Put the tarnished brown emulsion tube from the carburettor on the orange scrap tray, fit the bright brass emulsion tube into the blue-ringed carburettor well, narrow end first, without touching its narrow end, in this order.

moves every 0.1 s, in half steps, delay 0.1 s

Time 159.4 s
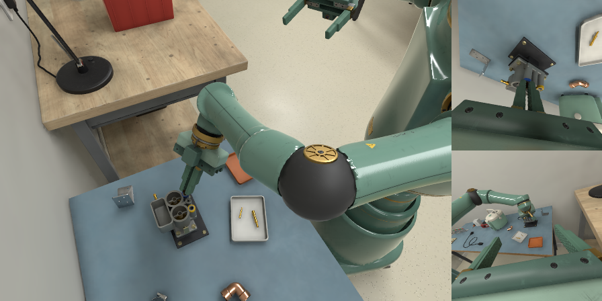C555 R547593406434530431432515572110e615608501 L478646327465581453580500440007e529575293

L503438503500496504500
L522438521510478519500
L541446539522458534500
L552468549528444545500e498468523
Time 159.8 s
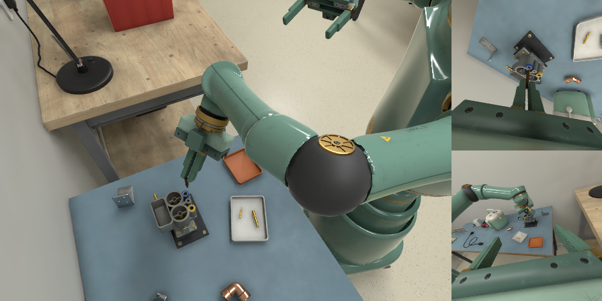C555 R547593406434529431432515572110e615608501 L483633331462580453588516455007e530569293

L557490553534438551500e494474532
L554500550536438552500e493482536
L551506547539438551500e491492541
L548510544540438551500e491490546
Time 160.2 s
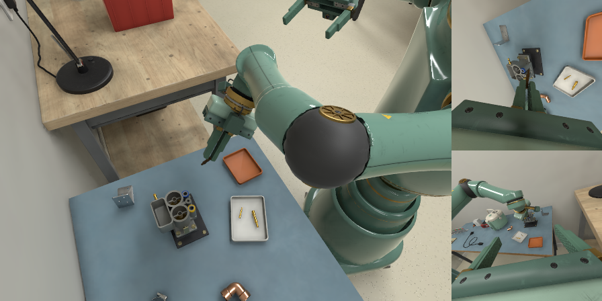C555 R547593406434529431432515572110e615608501 L494632342453575454582556507007e528564301

L546512543542440552500e492492550
L544514542545440551500e493492557
L544516542548442550500e495494560
L543520540549444551500e496502563
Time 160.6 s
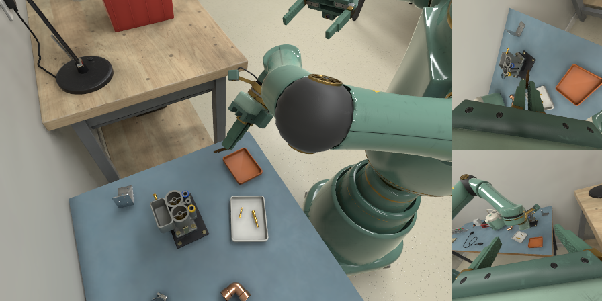C555 R547593406434529431432515572110e615608501 L504636352444570456541570559007e527562313

L542528537549444551500e499502572
L538536536552446549500e502504575
L534546534554446550500e504516581
L525562524555448548500e503536572
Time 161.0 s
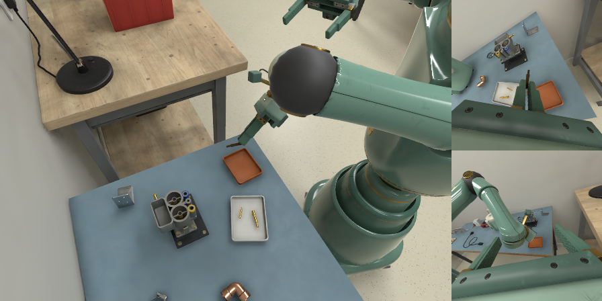C555 R547593406434529431432515572110e615608501 L513644360436564457486545588007e527564330

L516574515555452546500e502552556
L509578505547460539500e504556546
L504578501537470531500e505558538
L502564501522484517500e506544530
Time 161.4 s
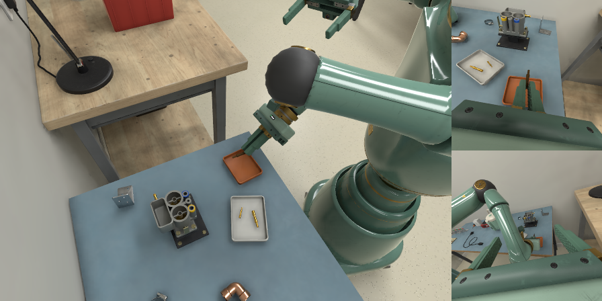C555 R547593406434529431432515572110e615608501 L515661362431558458450503587007e528577341

L502544501
L502520501
hold
hold
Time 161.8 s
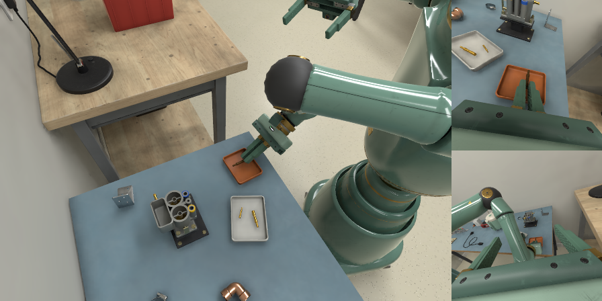C555 R547593406434529431432515572110e615608501 L515667362431559458448500586007e529581344

hold
hold
hold
L499498497
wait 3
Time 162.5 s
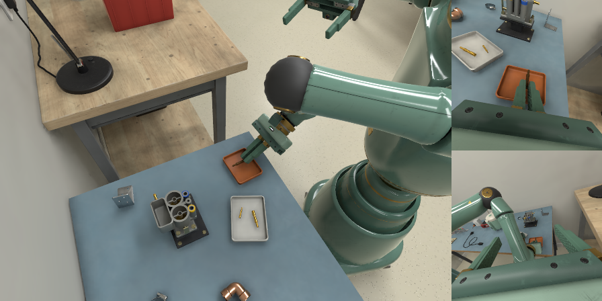C555 R547593406434529431432515572110e615608501 L515667361431559458448500586007e528581343

L502502501
L504506501
L506508502
L507508505
L506508502
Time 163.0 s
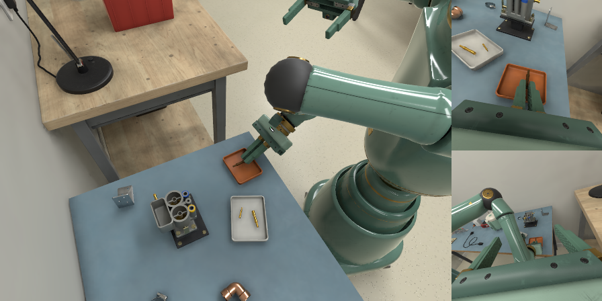C555 R547593406434529431432515572110e615608501 L515668362431559458448500586007e529582344

L502510501
L500510500
L500510500
L500498500
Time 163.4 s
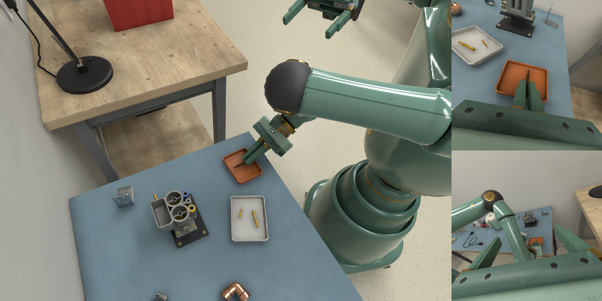C555 R547593406434529431432515572110e615608501 L516670362431558458448500586007e529584345

hold
hold
L503500499
hold
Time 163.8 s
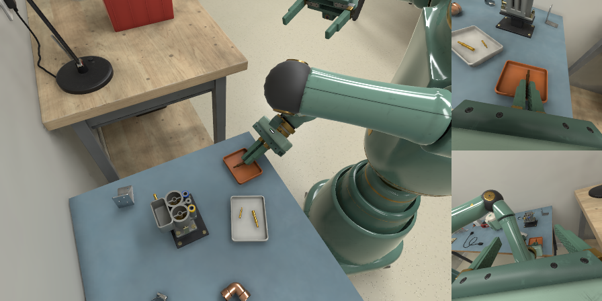C555 R547593406434529431432515572110e615608501 L515670362431559458448500586007e529583345

hold
L500498500
L500496500
hold
hold
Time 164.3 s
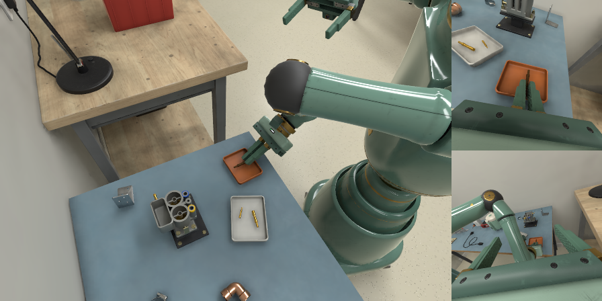C555 R547593406434529431432515572110e615608501 L516670362431559458448500586007e529583344

hold
L500498500500500500515
hold
hold
hold
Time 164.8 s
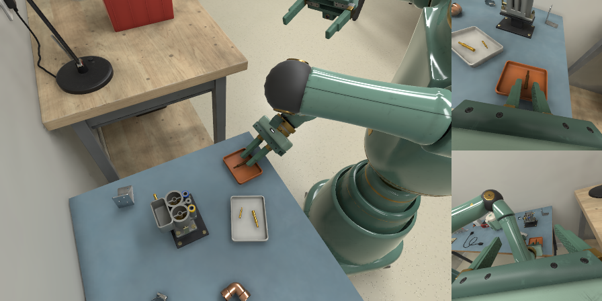C555 R547593406434529431432515572110e615608501 L515670362431559458448500586022e529583344

L501486498502498501500
L501462496503494499500
L504442478509476493500
L506430449518448485500
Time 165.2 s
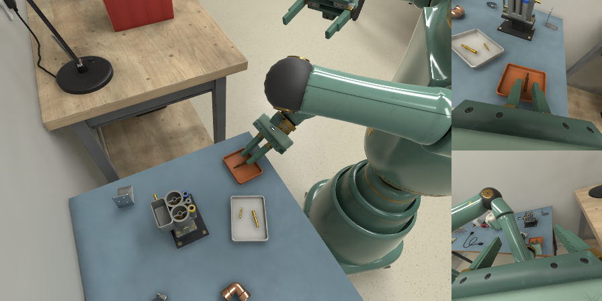C555 R547593406434529431432515572110e615608501 L516664361433560456445499583022e527577340

L507440424519428484500
L508466409512416485500
L509490401502410490500
L512506400491408495500
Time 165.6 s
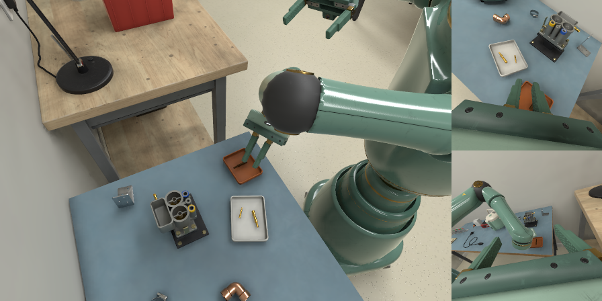C555 R547593406434529431432515572110e615608501 L517654345471572437409499541022e525574318

L511522408481416499500
L508540422476432502500
L507550447480454503500
L504546474489476502500
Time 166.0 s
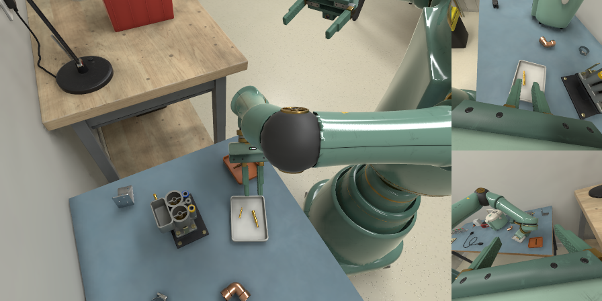C555 R547593406434530431432515572110e615608501 L519660326513562422401501484022e525584313

L503530493496490500500
hold
hold
L500500500
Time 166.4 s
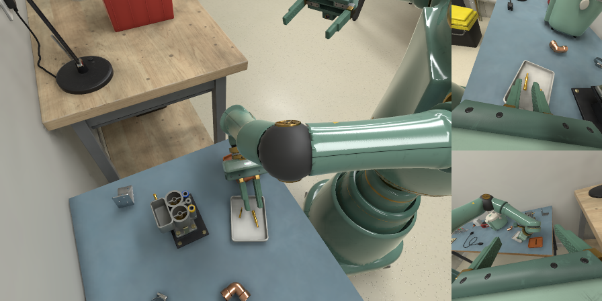C555 R547593406434529431432515572110e615608501 L520666324519559421403500477022e525587314

hold
L501502498500500500494
L501504496
L502508494500502500497
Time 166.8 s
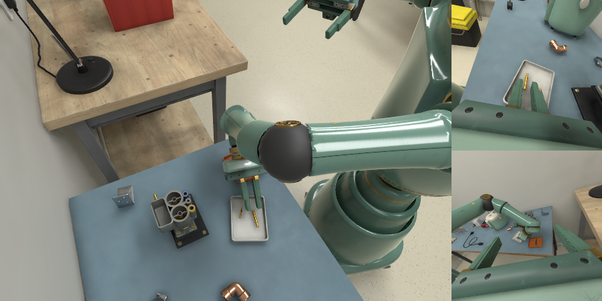C555 R547593406434529431432515572110e615608501 L519666324519559421403500477016e525588313

L502508494
L502508494
L500510494
L500510496
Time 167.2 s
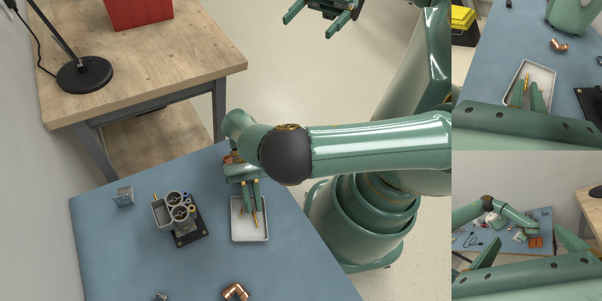C555 R547593406434529431432515572110e615608501 L520669322518559421403500478014e525589313

L501510498
L502510501
L502510501
L501498498
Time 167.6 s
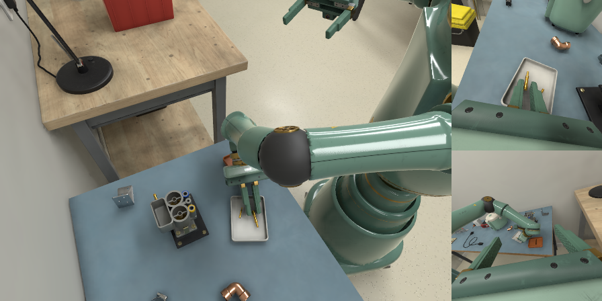C555 R547593406434529431432515572110e615608501 L520670323518559421403500477014e525591313

hold
hold
L502500501
hold
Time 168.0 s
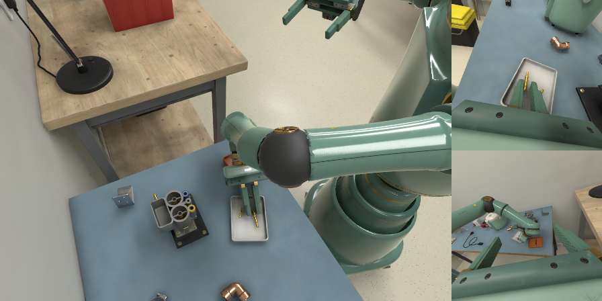C555 R547593406434529431432515572110e615608501 L520670322518559421403500478014e525590313

hold
L500498500
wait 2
L503498499
hold
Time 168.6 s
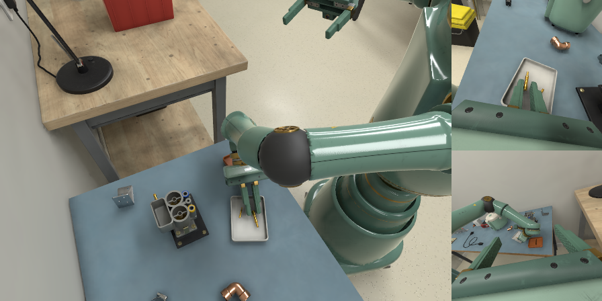C555 R547593406434529431432515572110e615608501 L520670322518559421403500478014e525590313

L500498500
L500498500500500500495
hold
L500500500500500500497
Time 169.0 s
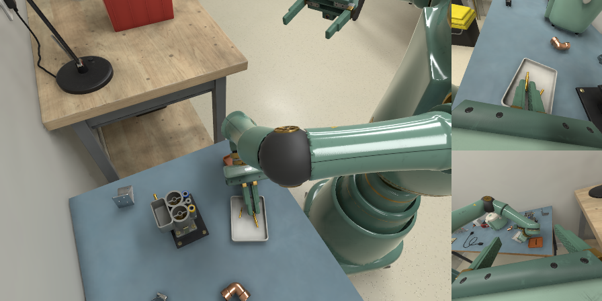C555 R547593406434529431432515572110e615608501 L520670322518559421402500478008e525590313

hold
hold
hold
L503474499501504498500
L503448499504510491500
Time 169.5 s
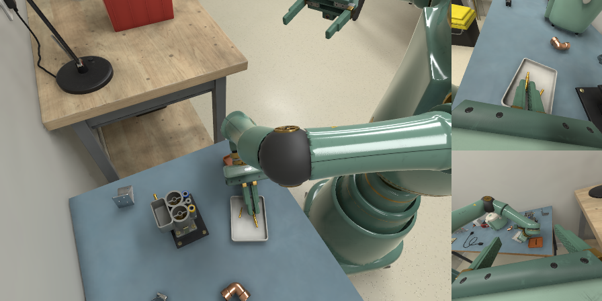C555 R547593406434529431432515572110e615608501 L520669322518559421402500478007e525588313

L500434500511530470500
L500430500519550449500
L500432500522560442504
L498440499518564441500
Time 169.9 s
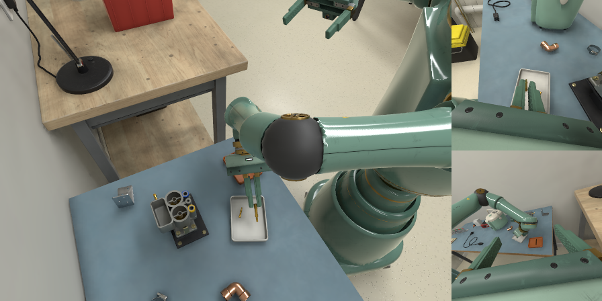C555 R547593406434529431432515572110e615608501 L520654322512564424404528508001e526573308

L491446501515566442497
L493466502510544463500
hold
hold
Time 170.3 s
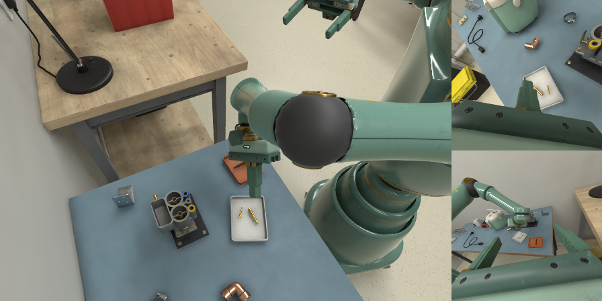C555 R547593406434529431432515572110e615608501 L519645323505568427429554545000e527565306

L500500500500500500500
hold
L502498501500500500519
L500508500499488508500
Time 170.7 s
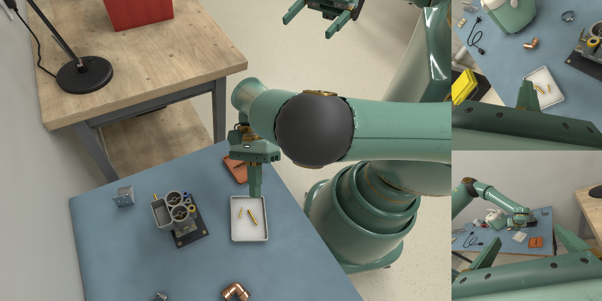C555 R547593406434529431432515572110e615608501 L518645323505568427429554545003e527565306

L498522499496472516500
L497532501492454527500
L497538503489440536500
L497540501482432542500
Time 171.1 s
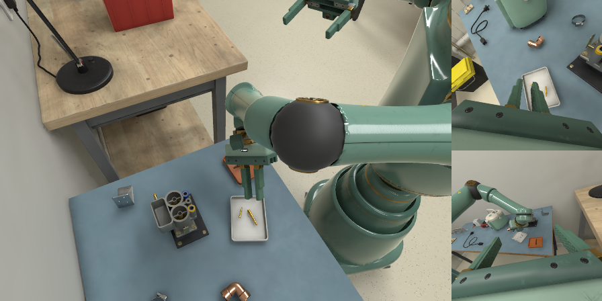C555 R547593406434530431432515572110e615608501 L518651323514566427412543521019e526573308

L497538501479430544500
L499538502476436540500
L500536500476446536500
L500534500482462525500
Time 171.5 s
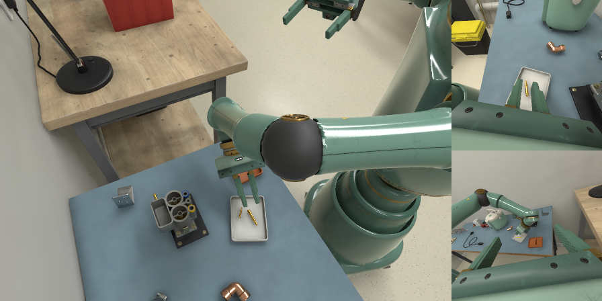C555 R547593406434530431432515572110e615608501 L517660323532561427406512469019e525584312

L500532500491480514500
L500520500495492507500
L500506500
hold
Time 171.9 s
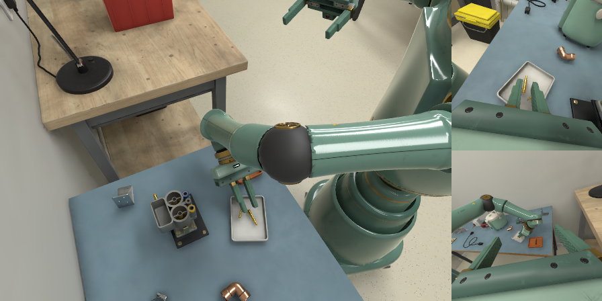C555 R547593406434529431432515572110e615608501 L517665323537558428411500455019e525589313

hold
L503500499500500500495
L503506499
L503510499
L503510499
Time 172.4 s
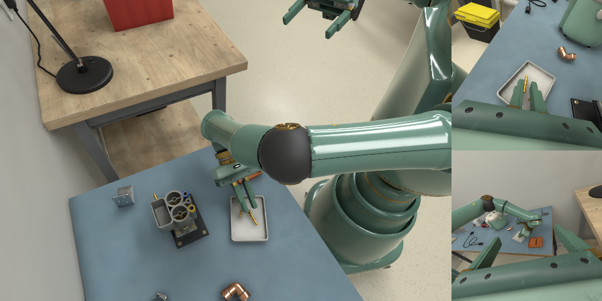C555 R547593406434529431432515572110e615608501 L517666323537559428411500455014e525590314

L503510499502502501500
L503510499
L503510499
L502510501
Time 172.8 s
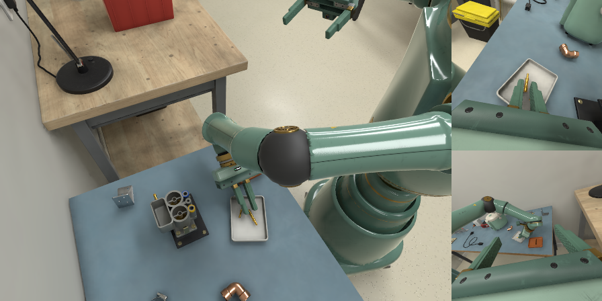C555 R547593406434529431432515572110e615608501 L518669323536559428410500456014e525591313

L500510500
L500510500
L500500500
L501498498
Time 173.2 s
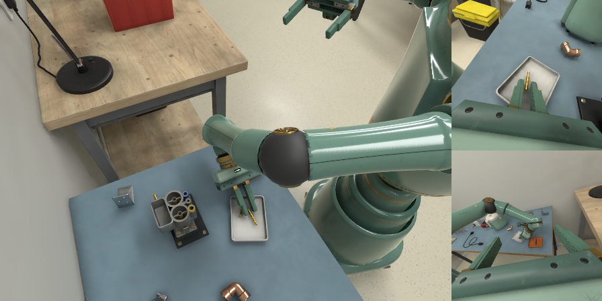C555 R547593406434529431432515572110e615608501 L518670323536559428410500455014e525592314

hold
hold
hold
hold
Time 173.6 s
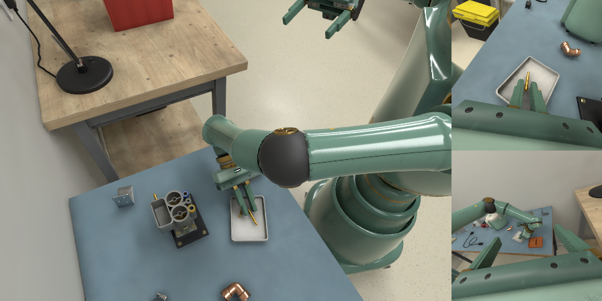C555 R547593406434529431432515572110e615608501 L518670323536559428410500456014e525592314

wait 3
L503498499500500500495
hold
L500498500
L500498500500500500497
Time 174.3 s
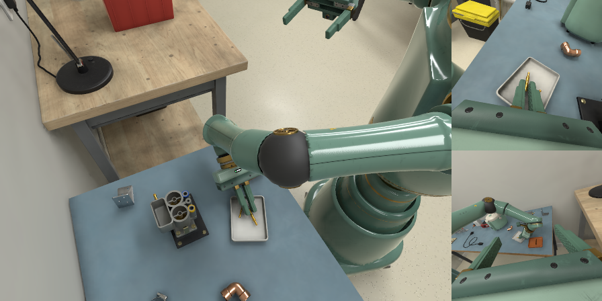C555 R547593406434529431432515572110e615608501 L518670323536559428410500456008e525592313

hold
hold
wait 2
L500476500501502498500
L500452500505510491500
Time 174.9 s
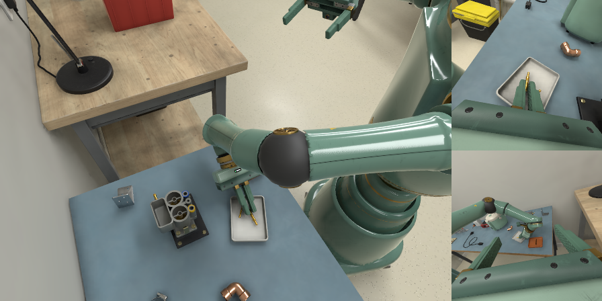C555 R547593406434529431432515572110e615608501 L518668323536559428410501456007e525590313

L500438500517530477500
L501434498530550460500
L500438500533560451500
L500444500532564450500
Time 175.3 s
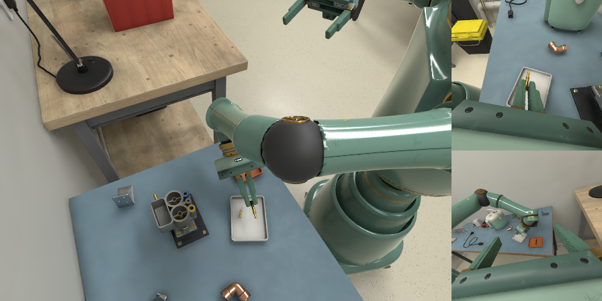C555 R547593406434529431432515572110e615608501 L518654323528565429405531491007e525577308

L496448500529566451500
L491452501527568450500
L489458502525570452500
L485460501522570453500e511470476
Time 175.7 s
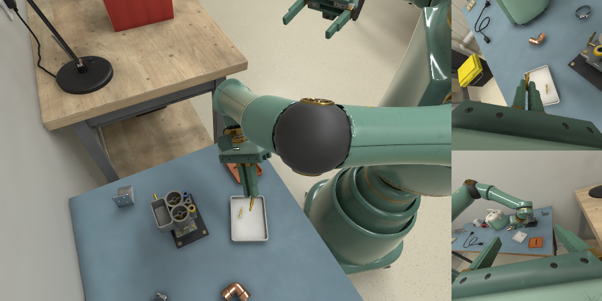C555 R547593406434529431432515572110e615608501 L516644323517572432433559546007e528565304

L480464501519572454500
L476468502517574455500e510472485
L473470503514574458500e511474489
L471474502512576457500e510476491
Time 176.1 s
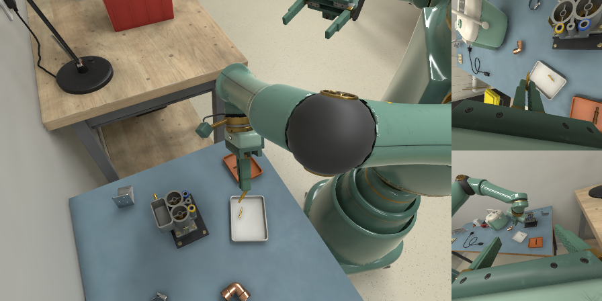C555 R547593406434529431432515572110e615608501 L510637324505577436491564576007e530559300

L469478503507578458500e507488486
L464482504505578459500
L463486503502578460500
L463488503501580462500e505492491
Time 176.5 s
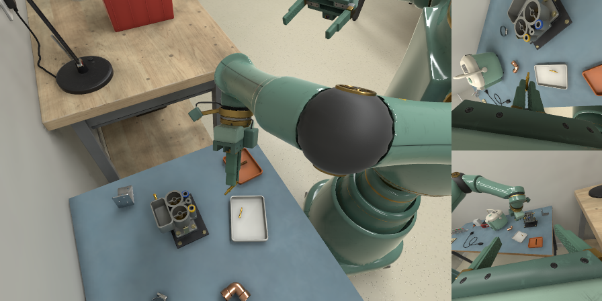C555 R547593406434529431432515572110e615608501 L503633325493580440555553565007e532555299

L463490503497580463500e504498491
L459492502494580464500e502504490
L456494503492580465500e501504492
L454496504489582466500e500500500
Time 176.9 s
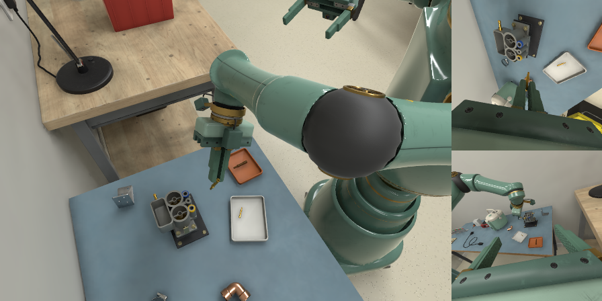C555 R547593406434529431432515572110e615608501 L493631325481582445593532516007e532556296

L451498505484582468500e498506499
L449502504483580470500
L449512504483572472500
L456520505482560478500e492520504
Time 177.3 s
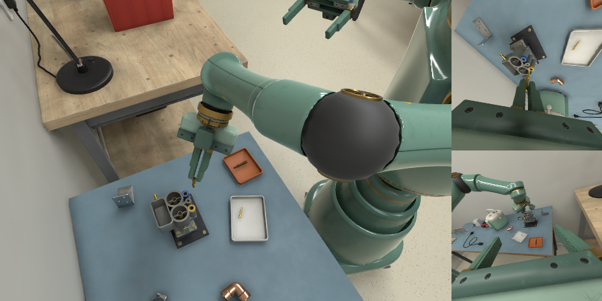C555 R547593406434529431432515572110e615608501 L482632326469581451590508457007e532556297

L471528502490538488500e492526499
L487530500496516494500e493520497
L498518499498506499500
hold
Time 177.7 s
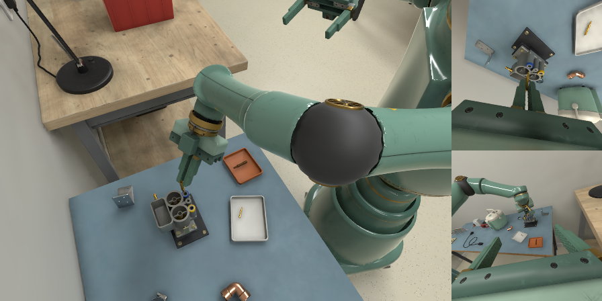C555 R547593406434529431432515572110e615608501 L478638327465581452580499441007e530561297

L502498501
hold
hold
L502504501502500501500
L502508501
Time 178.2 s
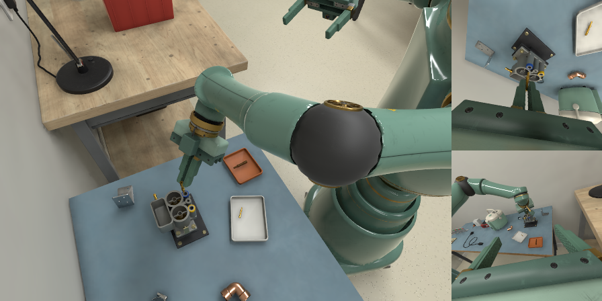C555 R547593406434529431432515572110e615608501 L478638327465581453580500440007e530561297

L502510501502500501500
L502510501504500501500
L503512499
L503512499
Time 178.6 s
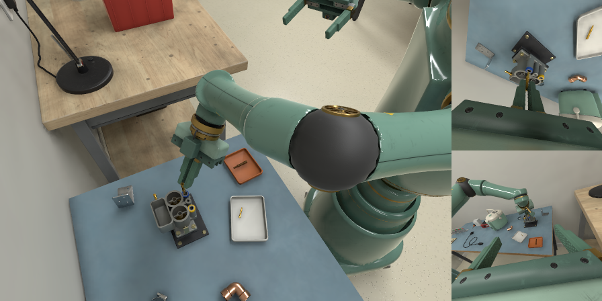C555 R547593406434529431432515572110e615608501 L478641327464581454580502440007e530563296

L502510501
L500510500
L500510500
L503510499
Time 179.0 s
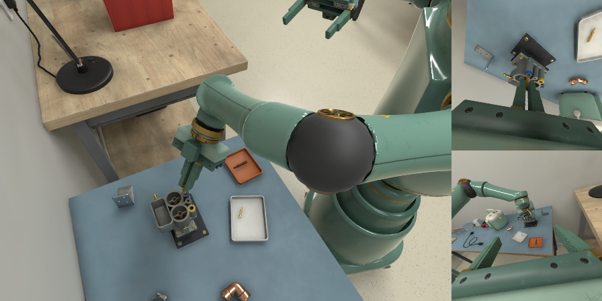C555 R547593406434529431432515572110e615608501 L478643327464581454580502440007e529564297

L503510499
L500510500
L500510500
L500510500
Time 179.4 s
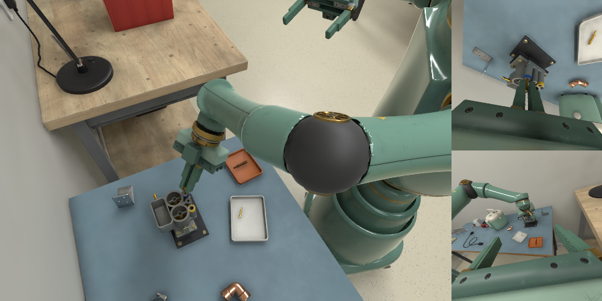C555 R547593406434529431432515572110e615608501 L478646327464581454580502441007e529566297

L500510500
L500510500
L500514500
L500516500
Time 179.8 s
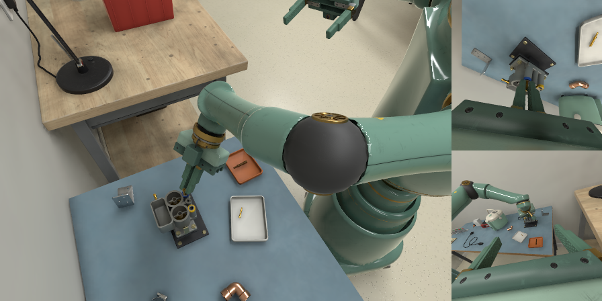C555 R547593406434529431432515572110e615608501 L478648327464581454580502441007e529567298

hold
hold
L500500500
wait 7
L500500500500500500515
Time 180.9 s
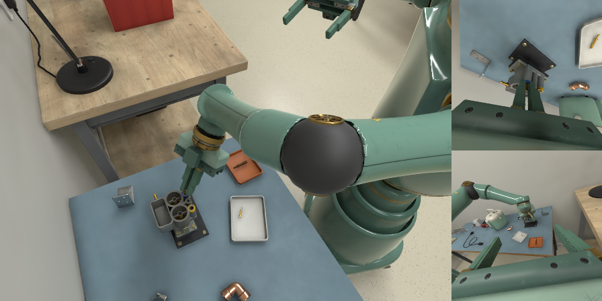C555 R547593406434529431432515572110e615608501 L478649327464581454580502441007e528567298

hold
hold
hold
L502496501
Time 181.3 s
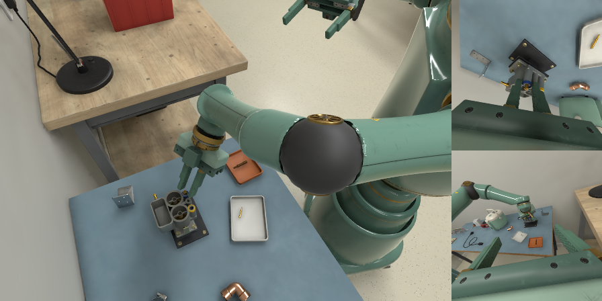C555 R547593406434529431432515572110e615608501 L478649327464581454580501441022e528567298

L502480501
L503460503
L511440511
L516428519
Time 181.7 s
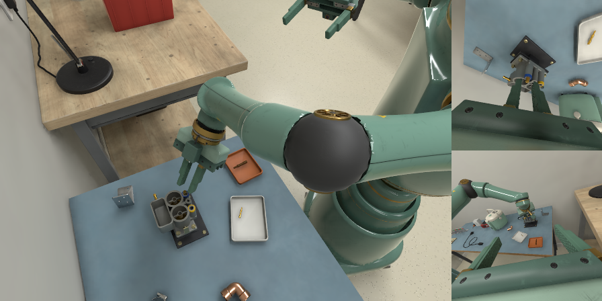C555 R547593406434529431432515572110e615608501 L479641328464581454580502440022e530563297

L521424525
L522428527
L519440524
L515454516
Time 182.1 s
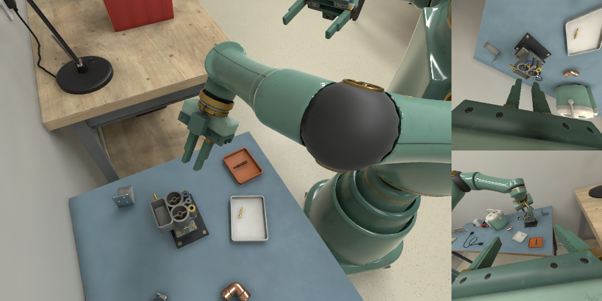C555 R547593406434529431432515572110e615608501 L484626334464581454580502440022e532553299

L507474509
L503490503
hold
hold
